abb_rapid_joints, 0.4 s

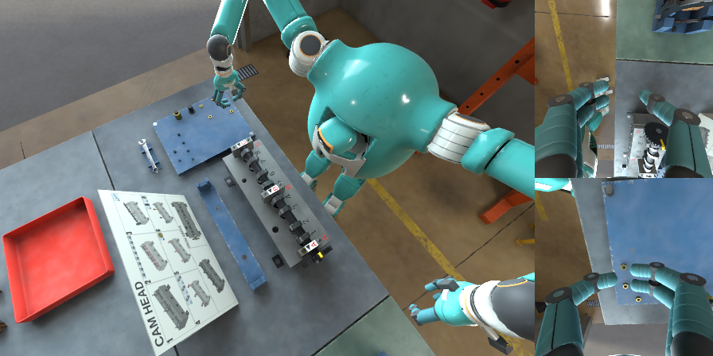R joints 84 132 -87 140 102 -69 39, 219 -434 87, 0 1 -100, 96 -27 0, 16, tips 0 -17 129, 12 16 130, -12 16 130. L joints 132 99 -107 109 -67 94 17, 384 391 227, -1 1 -100, 97 -26 -1, 42, tips 0 31 145, 12 -29 146, -12 -29 147. Torso joints 472. Base. Camera 597 123 822, -29 -29 -91, -68 73 -1
T_ROB_R: MoveAbsJ [84.3,132.2,-87.0,139.9,101.6,-69.4,39.5], vmax, fine, tool0;
T_ROB_R: g_MoveTo 15.5;
T_ROB_R: Set_thumb [0.0,-16.9,129.3];
T_ROB_R: Set_index [11.5,15.6,130.1];
T_ROB_R: Set_middle [-11.5,15.9,130.3];
T_ROB_L: MoveAbsJ [132.2,99.4,-107.4,108.7,-67.2,93.9,17.0], vmax, fine, tool0;
T_ROB_L: g_MoveTo 42.3;
T_ROB_L: Set_thumb [0.0,30.6,145.2];
T_ROB_L: Set_index [11.5,-29.0,146.4];
T_ROB_L: Set_middle [-11.5,-28.6,146.6];
Set_torso [471.6];
Set_base [0.0,0.0,0.0];

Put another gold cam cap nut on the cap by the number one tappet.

T_ROB_R: MoveAbsJ [80.5,131.1,-97.1,137.8,93.3,-59.1,36.2], vmax, fine, tool0;
T_ROB_R: Set_thumb [0.0,-17.6,129.3];
T_ROB_R: Set_index [11.5,15.7,130.1];
T_ROB_R: Set_middle [-11.5,16.0,130.3];
T_ROB_L: MoveAbsJ [132.7,99.7,-107.0,108.8,-67.2,94.3,17.1], vmax, fine, tool0;
T_ROB_L: g_MoveTo 42.5;
T_ROB_L: Set_thumb [0.0,29.9,145.7];
T_ROB_L: Set_index [11.5,-29.1,146.4];
T_ROB_L: Set_middle [-11.5,-28.5,146.5];
Set_torso [470.1];
